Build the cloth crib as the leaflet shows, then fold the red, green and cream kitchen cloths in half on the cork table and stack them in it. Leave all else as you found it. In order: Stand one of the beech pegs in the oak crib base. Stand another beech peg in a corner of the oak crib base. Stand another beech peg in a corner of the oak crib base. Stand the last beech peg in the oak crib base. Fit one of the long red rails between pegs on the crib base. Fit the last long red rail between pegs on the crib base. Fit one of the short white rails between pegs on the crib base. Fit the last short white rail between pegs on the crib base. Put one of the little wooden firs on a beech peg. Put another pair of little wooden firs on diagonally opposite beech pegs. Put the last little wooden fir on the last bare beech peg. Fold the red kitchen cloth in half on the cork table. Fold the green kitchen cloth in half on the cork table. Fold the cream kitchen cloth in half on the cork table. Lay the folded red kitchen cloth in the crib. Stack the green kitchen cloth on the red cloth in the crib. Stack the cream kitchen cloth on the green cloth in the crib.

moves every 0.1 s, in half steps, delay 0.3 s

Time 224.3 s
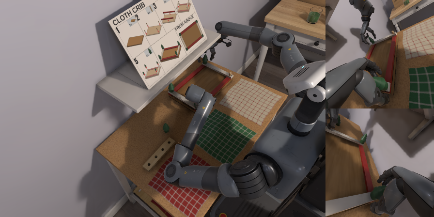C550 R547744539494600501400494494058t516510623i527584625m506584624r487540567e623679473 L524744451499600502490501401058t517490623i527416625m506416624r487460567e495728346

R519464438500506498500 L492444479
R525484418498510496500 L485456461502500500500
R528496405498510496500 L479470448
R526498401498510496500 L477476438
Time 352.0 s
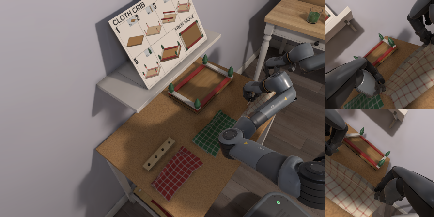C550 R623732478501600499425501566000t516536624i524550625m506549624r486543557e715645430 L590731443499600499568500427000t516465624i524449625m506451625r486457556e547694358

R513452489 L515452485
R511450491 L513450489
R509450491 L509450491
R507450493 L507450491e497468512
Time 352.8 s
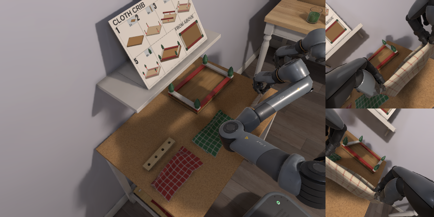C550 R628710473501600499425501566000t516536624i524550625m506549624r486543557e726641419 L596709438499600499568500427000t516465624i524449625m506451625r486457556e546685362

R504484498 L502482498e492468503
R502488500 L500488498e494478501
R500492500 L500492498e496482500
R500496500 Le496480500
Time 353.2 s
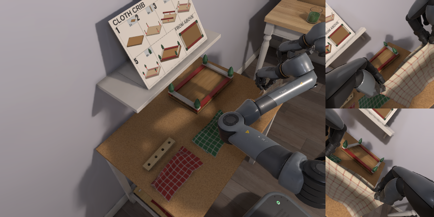C550 R629705472501600499425501566000t516536624i524550625m506549624r486543557e727641417 L597704437499600499568500427000t516465624i524449625m506451626r486457556e545677363

hold
hold
Le498492500
hold
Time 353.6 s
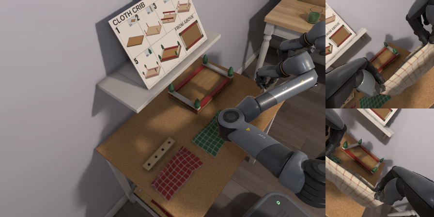C550 R629703472501600499425502566000t516536624i524550625m506549624r486543557e727641417 L597702437499600499568500427000t516465624i524449625m506451626r486457556e544672364

hold
hold
hold
hold
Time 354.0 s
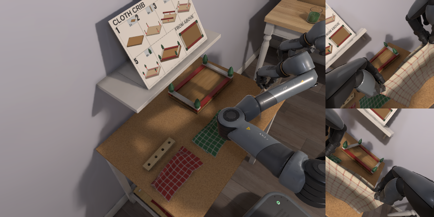C550 R629703472501600499425502566000t516536624i524550625m506549624r486543557e727641417 L598702437499600499568500427000t516465624i524449625m506451625r486457556e543671364

hold
hold
hold
hold
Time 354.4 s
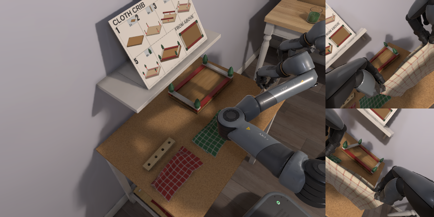C550 R629703472501600499425502566000t516536624i524550625m506549624r486543557e727641417 L597702437499600499568500427000t516465624i524449625m506451625r486457556e543671364

hold
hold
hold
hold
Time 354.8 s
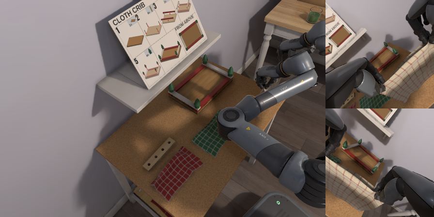C550 R629703472501600499425502566000t516536624i524550625m506549624r486543557e727641417 L597702437499600499568500427000t516465624i524449625m506451625r486457556e543671364

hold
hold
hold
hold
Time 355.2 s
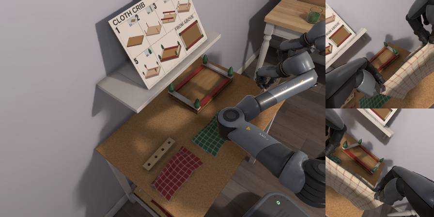C550 R629703472501600499425502566000t516536624i524550625m506549624r486543557e727641417 L597702437499600499568500427000t516465624i524449625m506451625r486457556e543671364

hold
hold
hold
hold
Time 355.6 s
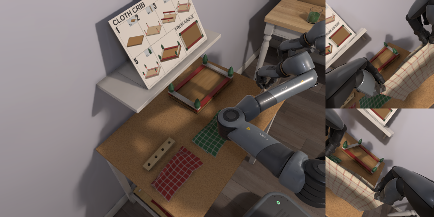C550 R629703472501600499425502566000t516536624i524550625m506549624r486543557e727641417 L597702437499600499568500427000t516465624i524449625m506451625r486457556e543671364

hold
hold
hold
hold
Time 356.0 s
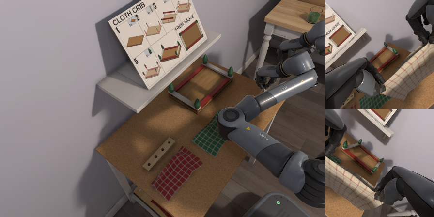C550 R629703472501600499425502566000t516536624i524550625m506549624r486543557e727641417 L597702437499600499568500427000t516465624i524449625m506451626r486457556e543671364

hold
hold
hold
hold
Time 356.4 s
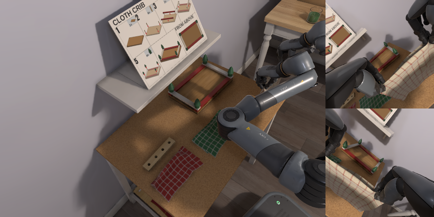C550 R629703472501600499425502566000t516536624i524550625m506549624r486543557e727641417 L597702437499600499568500427000t516465624i524449625m506451625r486457556e543671364

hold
R496502502 L496502502
R493506507 L490506505e494488497
R487512511 L485512509e492478497
R483516515 L483514513e492484495
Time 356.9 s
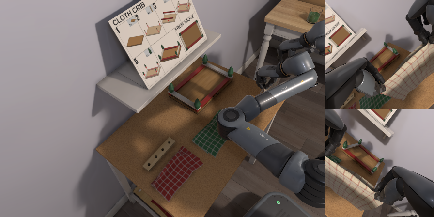C550 R629703472501600499425502566000t516536624i524550625m506549624r486543557e727641417 L597702437499600499568500427000t516465624i524449625m506451625r486457556e543671364

R481518518 L481518518e494492497
R479518518 L477520518e494502495
R480520520 L475520518
R478518520 L477518518
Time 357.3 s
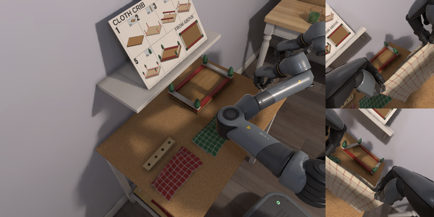C550 R627706474501600499425502566000t516536624i524550625m506549624r486543557e724640420 L595705439499600499568500427000t516465624i524449625m506451625r486457556e542669363

R477520518 L477520518
R480520520 L477520518
R480522520 L477520518
R480520520e471496519 L478522520
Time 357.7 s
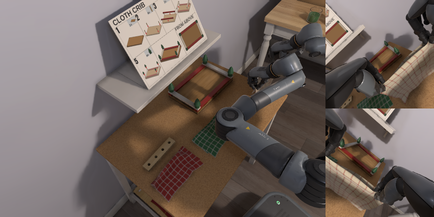C550 R621710479501600499425502566000t516536624i524550625m506549624r486543557e718640426 L590709443499600499568500427000t516465624i524449625m506451625r486457556e541670362

R479520518 L477522518
R477518518 L477520518
R479520518 L477520518
R480520520 L479522518
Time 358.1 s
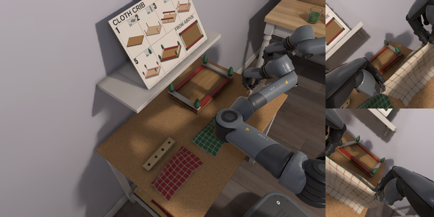C550 R617714482501600499425502566000t516536624i524550625m506549624r486543557e713640429 L586713447499600499568500427000t516465624i524449625m506451626r486457556e541671362

R480522520 L479522518
R479522518 L479522518
R479522518 L479522518
R479522518 L479522518
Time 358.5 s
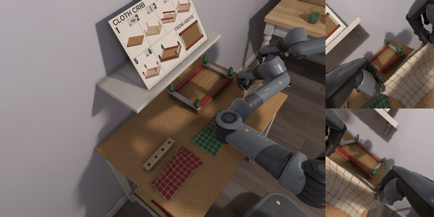C550 R613719486501600499425502566000t516536624i524550625m506549624r486543557e707640433 L581718451499600499568500427000t516465624i524449625m506451625r486457556e541673361

R479520518 L477522518
R481522518 L477524516
R481522518 L479524518
R479522518 L479522518
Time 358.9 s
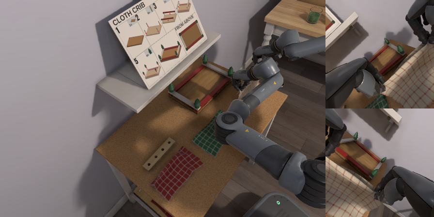C550 R608724490501600499425502566000t516536624i524550625m506549624r486543557e701642437 L577722455499600499568500427000t516465624i524449625m506451626r486457556e541675362

R479522518 L481522518
R481522518 L481524516
R481524518e471510511 L479524516
R481524516e471506509 L479524516
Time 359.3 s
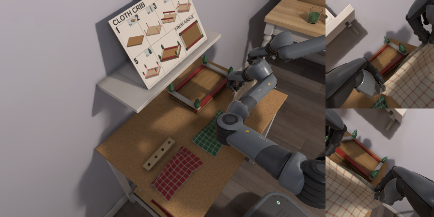C550 R603729495501600499425502566000t516536624i524550625m506549624r486543557e694645440 L571728459499600499568500427000t516465624i524449625m506451625r486457556e543677362

R483520513e473510508 L483520513
R487514511 L487516511
R493510509 L491510509
R495506506 L494508504
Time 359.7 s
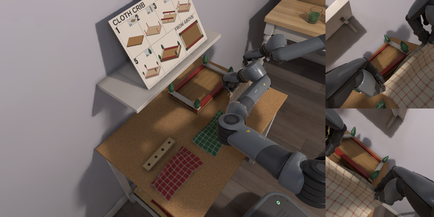C550 R600734498501600499425502566000t516536624i524550625m506549624r486543557e689647442 L568733462499600499568500427000t516465624i524449625m506451625r486457556e544678363

R496504502 L496504502
R498502502 L498502502
L498502500
hold
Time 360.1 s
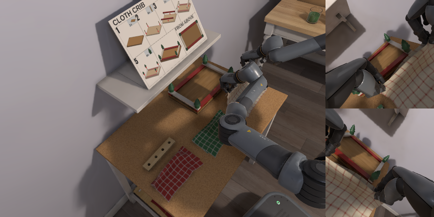C550 R597736500501600499425502566000t516536624i524550625m506549624r486543557e685649443 L566735464499600499568500427000t516465624i524449625m506451625r486457556e545679363

R500500500
hold
hold
hold
